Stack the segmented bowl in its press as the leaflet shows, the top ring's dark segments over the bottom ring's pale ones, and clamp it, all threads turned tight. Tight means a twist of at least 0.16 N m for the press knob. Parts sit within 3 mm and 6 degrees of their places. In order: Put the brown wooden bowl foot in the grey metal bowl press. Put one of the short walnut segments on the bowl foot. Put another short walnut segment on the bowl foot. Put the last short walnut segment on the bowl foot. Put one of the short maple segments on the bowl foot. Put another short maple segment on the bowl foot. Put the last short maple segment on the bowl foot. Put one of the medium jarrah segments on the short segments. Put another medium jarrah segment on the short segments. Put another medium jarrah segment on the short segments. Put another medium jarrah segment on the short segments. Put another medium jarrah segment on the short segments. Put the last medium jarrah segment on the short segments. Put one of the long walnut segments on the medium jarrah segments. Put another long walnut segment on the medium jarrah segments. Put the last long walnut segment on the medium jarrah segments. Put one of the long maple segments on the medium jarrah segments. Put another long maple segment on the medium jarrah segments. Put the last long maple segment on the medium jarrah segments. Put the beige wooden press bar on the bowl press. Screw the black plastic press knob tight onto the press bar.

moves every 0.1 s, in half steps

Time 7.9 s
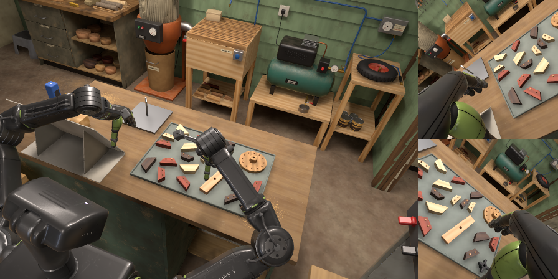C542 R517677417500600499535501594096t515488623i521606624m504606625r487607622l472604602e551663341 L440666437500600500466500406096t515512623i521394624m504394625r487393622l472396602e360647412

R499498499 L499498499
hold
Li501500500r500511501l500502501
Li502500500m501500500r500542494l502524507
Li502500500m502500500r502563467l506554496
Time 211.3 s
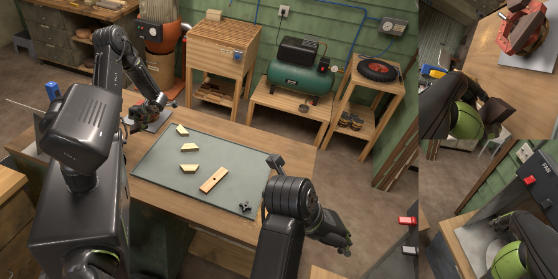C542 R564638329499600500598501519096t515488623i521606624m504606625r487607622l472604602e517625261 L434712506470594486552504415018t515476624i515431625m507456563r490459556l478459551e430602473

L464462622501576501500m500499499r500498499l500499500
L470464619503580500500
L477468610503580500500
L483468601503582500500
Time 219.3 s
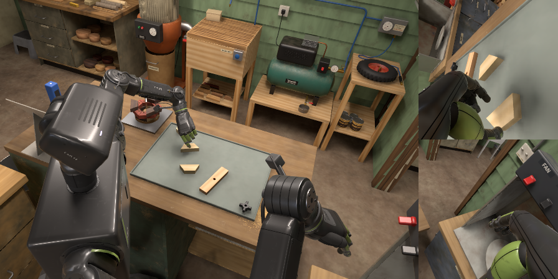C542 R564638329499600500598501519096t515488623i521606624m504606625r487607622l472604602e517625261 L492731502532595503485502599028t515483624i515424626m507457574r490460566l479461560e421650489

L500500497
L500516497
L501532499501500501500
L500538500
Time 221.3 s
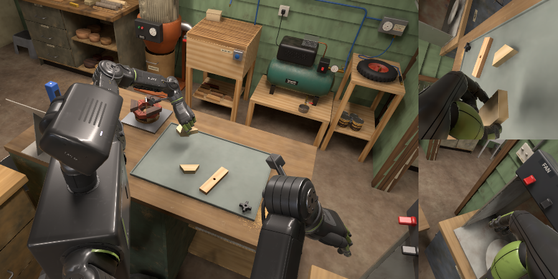C542 R564638329499600500598501519096t515488623i521606624m504606625r487607622l472604602e517625261 L489720512529595513455502589018t515478624i515432625m507456565r490459558l479460553e417641488

L461452587500426500500m500499498l500499498
L452460592500424500500
L444466595501424499500m500499499r499499499l500499498e471466484
L434472596501428499500
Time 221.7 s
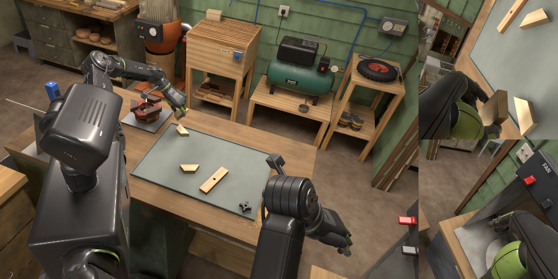C542 R564638329499600500598501519096t515488623i521606624m504606625r487607622l472604602e517625261 L478712533518595526414502551019t515478624i515432625m507455563r490458556l478459551e411631484

L425476596501430499500
L420484590501432501500r500498499
L418492583501436501500
L427500569501446499500
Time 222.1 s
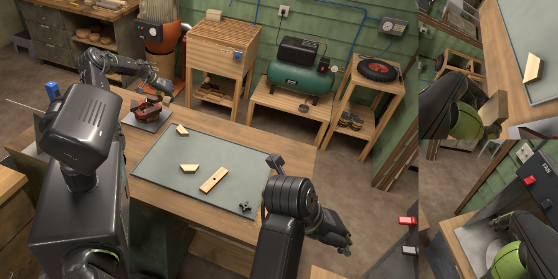C542 R564638329499600500598501519096t515488623i521606624m504606625r487607622l472604602e517625261 L460710553503595531400502503019t515478624i515432625m507455563r490457556l478458551e408627482

L436510555501458499500
L455524534501472501500
L476532515501484501500
L490522504
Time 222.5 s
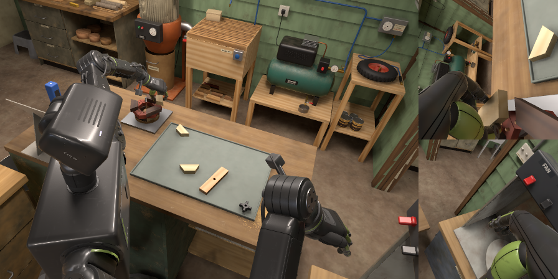C542 R564638329499600500598501519096t515488623i521606624m504606625r487607622l472604602e517625261 L452716560497595531401502484019t515478624i515432625m507455563r490457556l478458551e408630483

hold
hold
hold
hold
hold
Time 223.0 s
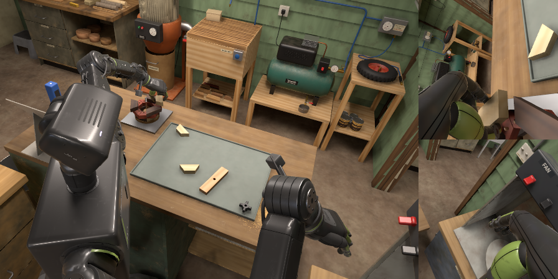C542 R564638329499600500598501519096t515488623i521606624m504606625r487607622l472604602e517625261 L452716560497595532401502485019t515478624i515432625m507455563r490457556l478458551e408631483

L497500497
L497504497
L497506497499502501500
L496508496
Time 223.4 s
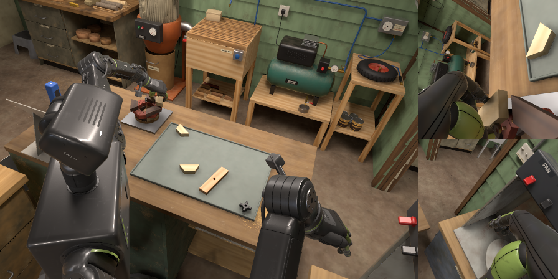C542 R564638329499600500598501519096t515488623i521606624m504606625r487607622l472604602e517625261 L452718560496595531401501485019t515478624i515432625m507455563r490457556l478458551e408632483

L496508496
L496506496499500501500t500482496m500500499
L496506496
L493506496
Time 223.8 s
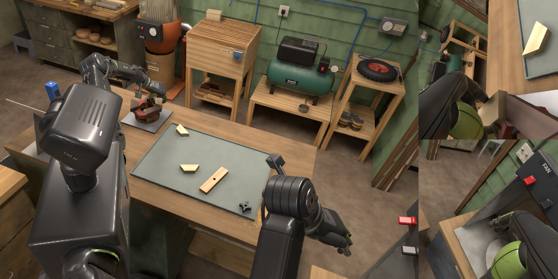C542 R564638329499600500598501519096t515488623i521606624m504606625r487607622l472604602e517625261 L451720559496595530401500486019t514477624i515432625m507455562r490457556l478458551e409633484

L492506494
L493504496
L496502498
L499502499
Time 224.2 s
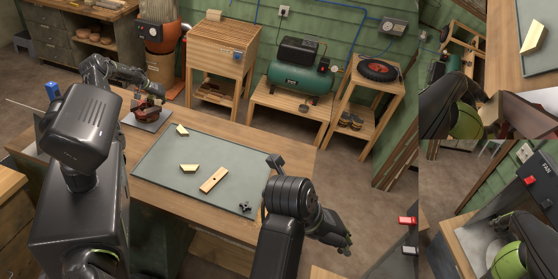C542 R564638329499600500598501519096t515488623i521606624m504606625r487607622l472604602e517625261 L450721559496595530401500486018t514477624i515432625m507455562r490457556l478458551e408634484

L500502500
L499504499
L499504496
L499506496
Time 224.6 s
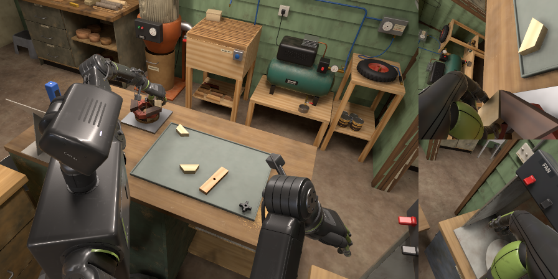C542 R564638329499600500598501519096t515488623i521606624m504606625r487607622l472604602e517625261 L450723559496595530401500486018t514477624i515432625m507455562r490457556l478458551e409635484

L499506499
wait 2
L497500497t501486497i502514497
Lt501495499i501505499
Lt500501500i500499500
Lt500503500i500498500
